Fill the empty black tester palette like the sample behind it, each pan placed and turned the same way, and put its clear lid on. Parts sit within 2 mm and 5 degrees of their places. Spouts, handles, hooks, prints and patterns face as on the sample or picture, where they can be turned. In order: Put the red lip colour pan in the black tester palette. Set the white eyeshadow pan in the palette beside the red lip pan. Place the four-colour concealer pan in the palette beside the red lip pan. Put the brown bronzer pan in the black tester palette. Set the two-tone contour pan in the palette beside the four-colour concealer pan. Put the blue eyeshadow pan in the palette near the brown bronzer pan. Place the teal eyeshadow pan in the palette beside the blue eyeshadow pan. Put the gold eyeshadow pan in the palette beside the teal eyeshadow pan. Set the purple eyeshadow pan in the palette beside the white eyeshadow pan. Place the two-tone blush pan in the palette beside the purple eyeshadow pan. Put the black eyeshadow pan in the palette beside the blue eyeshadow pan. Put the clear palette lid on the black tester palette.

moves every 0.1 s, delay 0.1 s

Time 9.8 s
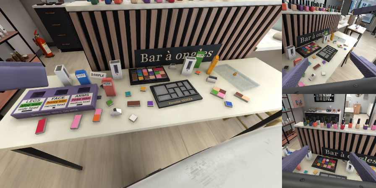C548 R554498328459538583591516538128e633527275 L459527291573538557568464436128e379565228

hold
B505500500
B517500500
B530500500
B533500501
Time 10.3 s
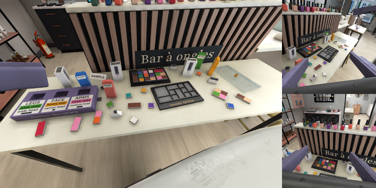C548 R554497328459537583591516538128e633528274 L459527291573538557568465436128e379565227

B524500501
hold
hold
hold
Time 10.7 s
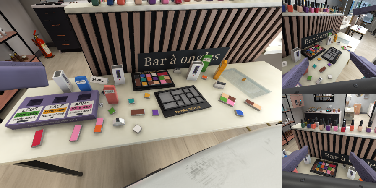C548 R554498328459538583591516538128e633527275 L459527291573538556568464436128e379565228

hold
hold
hold
R509503505499503500500 L495508505498497501500
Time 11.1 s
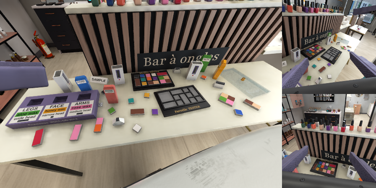C548 R554498328459538583591516538128e633527275 L459527291573538557568464436128e379565228

R520506511497506500500 L488517510496494503500
R530509516495508500500 L482526514494491505500
R537512519494511499500 L476533517493489506500
R543516521494513499500e488521522 L472538517492487507500
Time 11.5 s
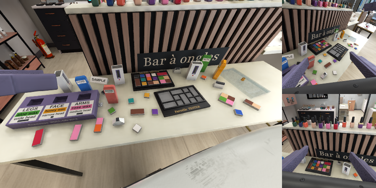C548 R564501333467542584594517528128e630532282 L453536295565546561576464446128e378566225

R546518521494513499500e492521514 L469539516491486508500e498500491
R545518519494513499500e499517500 L471537513492486507500e498499484
R542518516494512499500e504512489 L473534509493487506500
R541518514494512498500e507511485 L473534505493488507500
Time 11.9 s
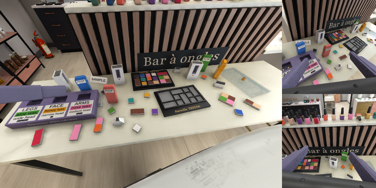C548 R583508342483550585598518509128e627541289 L440552302546559566589467467128e376566218

R541520514494512498500e506511486 L472533505492488507500
R542522514494512499500e505512486 L471533504492488507500
R544524513494513499500e504514487 L472531501492488506500
R545527512494514499500e502514489 L475528498493489506500
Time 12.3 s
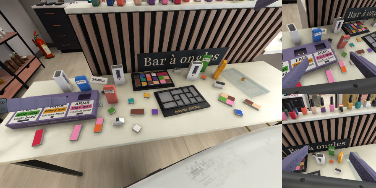C548 R601518349498558581598517490128e629547283 L428567303528571565596474487128e375565211

R545529510494514499500e500515491 L480522498495491505500
R545530509493513499500e501514489 L487515498496494503500
R544532507493513499500e502512486 L493507499498497502500
R544533505493514498500e503511484
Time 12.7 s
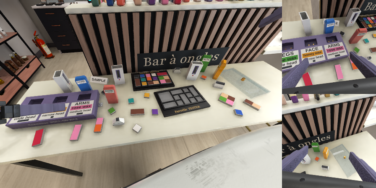C548 R621531353514566574594514469128e629554278 L420575303517577562598479500128e375564208

R543534503493514498500e502511486
R541535501493514499500e500512489
R539537498493514499500e500511488
R537537496493514499500e502506485
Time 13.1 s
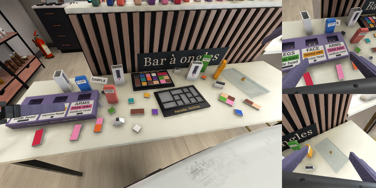C548 R640546354529573561586508449128e630558272 L420575303516577562598479501128e375564208

R534535495494513499500e502505486
R529530494495512499500e501504489
R521524494496509499500e502500490
R513516496497506499500e503497492
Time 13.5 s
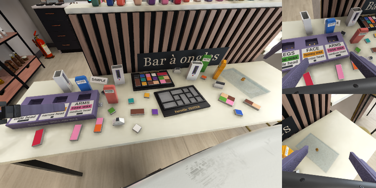C548 R654561352541578548575502434128e631561267 L420575303516577562598479501128e375564208

R506508497498503500500e502497496
hold
R500499500
hold
L498500499499499500460
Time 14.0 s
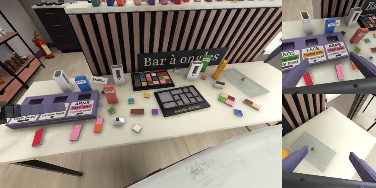C548 R656564351543579544572500431128e632560264 L420575303516577562598479501128e375564208

L491502495498497501460
L482504491496495503460
L474506486494492505500
L468509484493490506460
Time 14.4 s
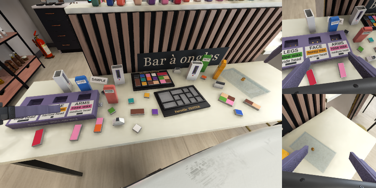C548 R657564351543579544572500431128e632560264 L416576301512579560598481505107e374562206

L466516483492489507460
L469524485492488507463
L480531490493488506500
L491533495494489505500
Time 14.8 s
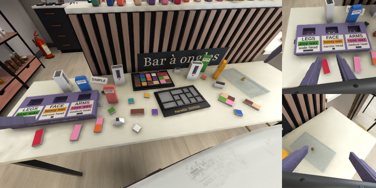C548 R656564351543579544572500431128e632560264 L402583294495586551597492523041e373558200

L497528499496492503500
L499519500498495502500
L500510499499497502500
hold
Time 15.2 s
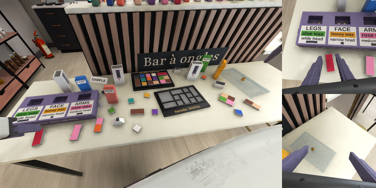C548 R656564351543579544572500431128e632560264 L400595292484588544594499535041e374562202

L500499501500500500500
L500499500
L500502500
L499509500
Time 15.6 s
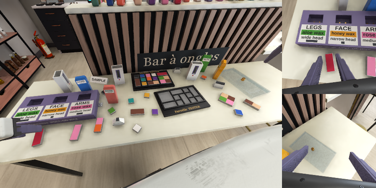C548 R656564351543579544572500431128e632560264 L400596292483588544593500536041e375563203

L499515499
L500516499
L500513500
L500509500
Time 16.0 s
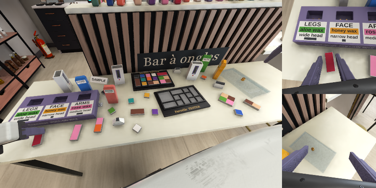C548 R656564351543579544572500431128e632560264 L399601292483588544593500536041e375564200

L500505500
hold
hold
L500500500500500499483
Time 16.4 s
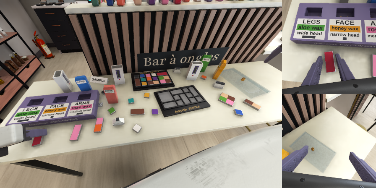C548 R656564351543579544572500431128e632560264 L399604292483588544593500536041e375564199

hold
hold
hold
hold
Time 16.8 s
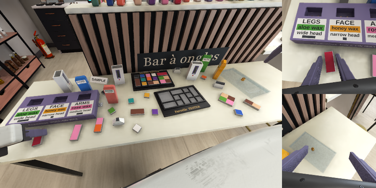C548 R656564351543579544572500431128e632560264 L399604292484588544593499536041e375564199

hold
hold
hold
L501493500
L502485501500502501500
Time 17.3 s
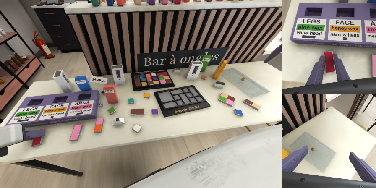C548 R656564351543579544572500431128e632560264 L399603292484588544593499536028e375564199

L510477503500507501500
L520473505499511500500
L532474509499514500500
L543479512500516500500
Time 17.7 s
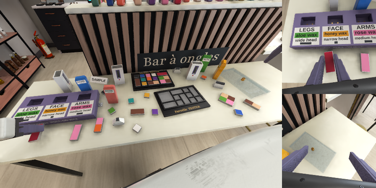C548 R656564351543579544572500431128e632560264 L406593294488588545597500525028e375564205

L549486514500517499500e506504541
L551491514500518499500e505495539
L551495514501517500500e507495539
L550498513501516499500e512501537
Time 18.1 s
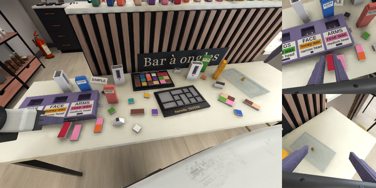C548 R656564351543579544572500431128e632560264 L427588300500589546600501499024e377565223

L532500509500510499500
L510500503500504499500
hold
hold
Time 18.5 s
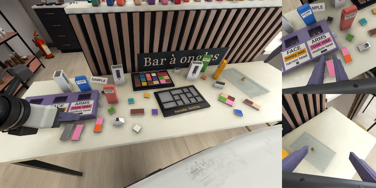C548 R656564351543579544572500431128e632560264 L438587303506588546599500486024e381565234

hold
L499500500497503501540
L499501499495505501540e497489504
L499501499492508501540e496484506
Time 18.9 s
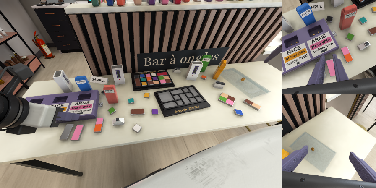C548 R657564351543579544572500431128e632560264 L438587303507590544599500483024e381565234

L497500499490510502540e496481508
L497501499489512504533e497476512
L496501498488513504500e498473513
L496501498487513505500e500473515
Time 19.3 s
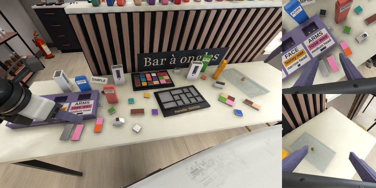C548 R656564351543579544572500431128e632560264 L436588302509596528595500468064e379556238

L496501498488512505500e502475515
L497502498489512506500e504474516
L497502498489513507500e505474516
L496501498489513507500e507474516
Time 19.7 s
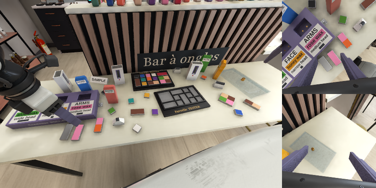C548 R656564351543579544572500431128e632560264 L435589301504600508587500451071e380545245

L496501497489512507500e510474518
L496501497489512508500e512474517
L496501497490513509500e514476518
L496501497491513509500e515473516
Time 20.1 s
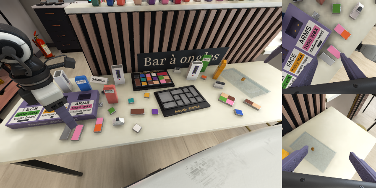C548 R656564351543579544572500431128e632560264 L433589300493599491576500435071e384533253

L496502497491513509500e516474515
L496501498492512510500e518476515
L496501497492512511500e521474515
L496502497493513511500e522476514
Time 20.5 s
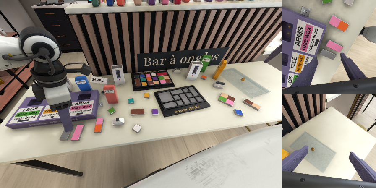C548 R656564351543579544572500431128e632560264 L431590299476595481562500421071e391522260

L496502497493513511500e523477513
L496503497493512511500e525477512
L496504498494512511500e527479512
L496505497495513512500e525488512
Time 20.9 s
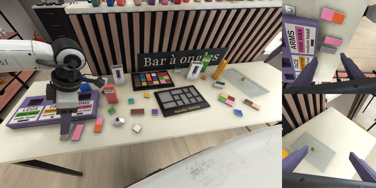C548 R656564351543579544572500431128e632560264 L429591298456587478546500411071e402512266

L497506497496513512500
L498507498496512512500
L499507499496512512500
L499506499497513513500e529495511
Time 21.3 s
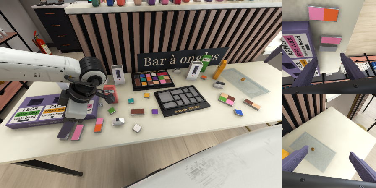C548 R656564351543579544572500431128e632560264 L427593297437576482528500404071e412509272

L499506498498513513500e532492510
L499505499499511512500e526498509
L499506499499510510500
L499505499499508508500
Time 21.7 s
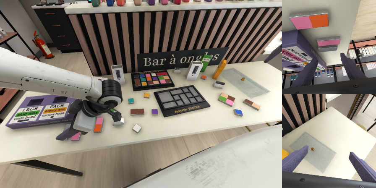C548 R656564351543579544572500431128e632560264 L427596296422562493510501400071e425508276

L500502499499506505500
L500501500500503502500
hold
hold
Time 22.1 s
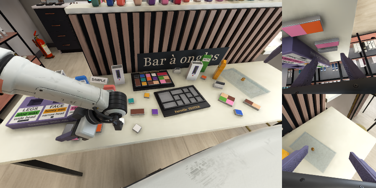C548 R656564351543579544572500431128e632560264 L427597296417556498502500400071e429510278

hold
L500507500
L500513500
L500514500
L500512500
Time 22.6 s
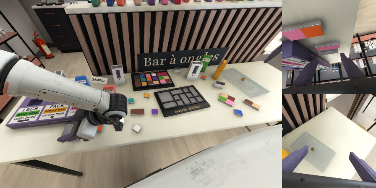C548 R656564351543579544572500431128e632560264 L427600296417556498502500400071e430512279

L500509500
L500506500
hold
hold
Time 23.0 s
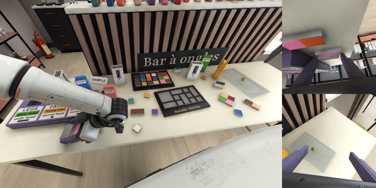C548 R656564351543579544572500431128e632560264 L426604296417556498502500400071e431515280

L500500500500500500487
hold
hold
hold
hold
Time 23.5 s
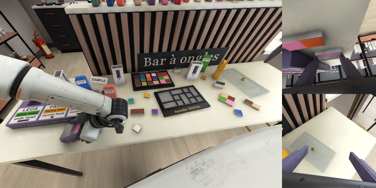C548 R656564351543579544572500431128e632560264 L426604296417556498502500400064e431515280

hold
L500494500
L499488500500500498500
L499489499500499493500
L498493499500498489500
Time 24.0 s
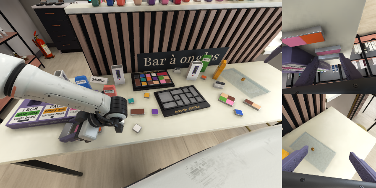C548 R656564351543579544572500431128e632560264 L426601296418557498502500400064e429513279

L497495499500498485500
L496495499501498482500
L495496498501497482500
L495497498501497482500
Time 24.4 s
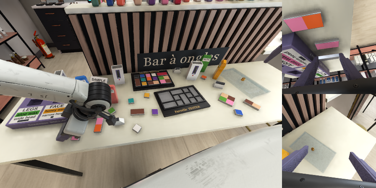C548 R656564351543579544572500431128e632560264 L425599295433574497505500400064e415507272

L495498498501498482500
L494497498501498482500
L494498498501497482500
L494498498501497481500
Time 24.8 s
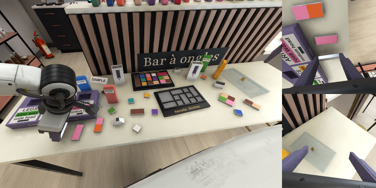C548 R657564351543579544572500431128e632560264 L423598294456590497509501400064e397505259

L494498498502498482500
L494498497502498482500e472509463
L494498498502498482500
L493498498502498482500
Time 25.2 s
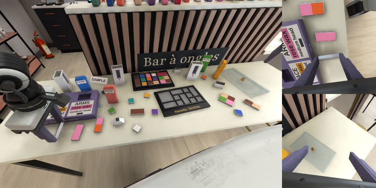C548 R657564351543579544572500431128e632560264 L421597293483599498512500401064e383509242

L493499498502498482500
L494499498502497482500
L494498497502497482500
L493498497503498482500
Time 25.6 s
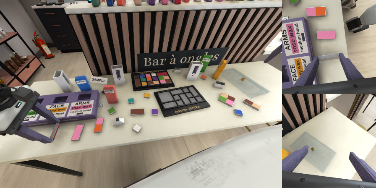C548 R657564351543579544572500431128e632560264 L418596292511599502516500401064e374517227

L493499498503498481500
L494499498503498481500
L494500498503498482500
L494501498504498482500
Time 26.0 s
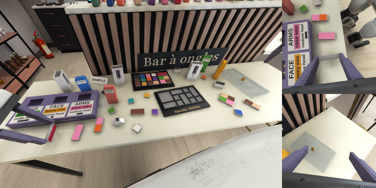C548 R657564351543579544572500431128e632560264 L415596291539592508519500402064e370525214

L494503498504498482500
L495504499504498482500
L497504499504498482500
L497505499504497482500
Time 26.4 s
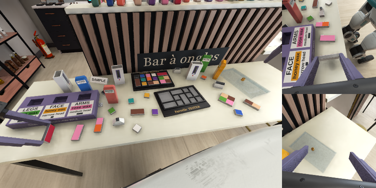C548 R657564351543579544572500431128e632560264 L412597291562577515523500403064e369531207

L497505499504497482500
L498505499504498482500
L499505500504499483500e500508506
L499505500504499485500
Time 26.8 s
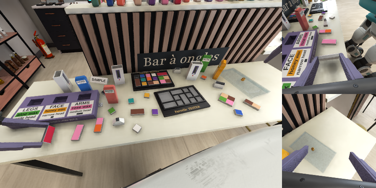C548 R656564351543579544572500431128e632560264 L411599290580556522527500404064e369537206

L499503500503498489500
L500503499502499492500
L500507500
L500510500500500499515
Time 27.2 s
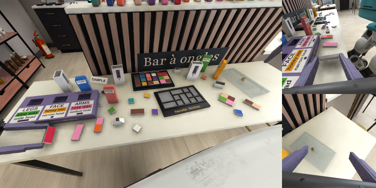C548 R656564351543579544572500431128e632560264 L410601290588540526528500404064e369540208

L500507500
hold
hold
L501501500
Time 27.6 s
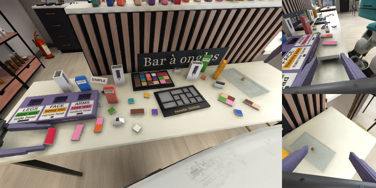C548 R656564351543579544572500431128e632560264 L410603290588539526528500404079e370541210

hold
hold
hold
L500499500
L500495500
